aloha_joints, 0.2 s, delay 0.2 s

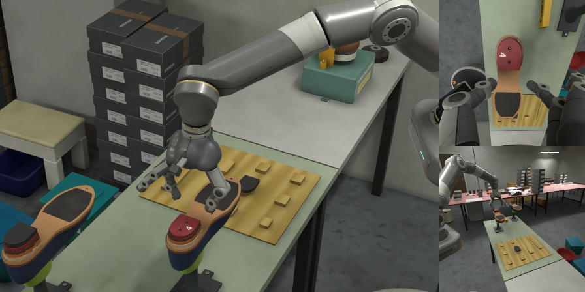R joints -33 47 -22 71 -5 74 18, 699 233 281, 4 -1 -100, 89 -46 4, 62, tips 0 -44 176, 30 113 166, 0 42 179, -30 111 168. Torso joints 857. Base. Camera 652 1450 1273, -1 -82 -57, -100 0 2
[-0.580, 0.812, -0.376, 1.248, -0.086, 1.296, 0.306, 0.41, 0.000, -0.044, 0.176, 0.030, 0.113, 0.166, 0.000, 0.042, 0.179, -0.030, 0.111, 0.168, 0.857, 0.000, 0.000, 0.000]

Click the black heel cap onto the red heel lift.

[-0.487, 0.653, -0.383, 1.545, -0.051, 1.128, 0.204, 0.42, 0.000, -0.044, 0.176, 0.030, 0.124, 0.157, 0.000, 0.042, 0.179, -0.030, 0.124, 0.157, 0.857, 0.000, 0.000, 0.000]
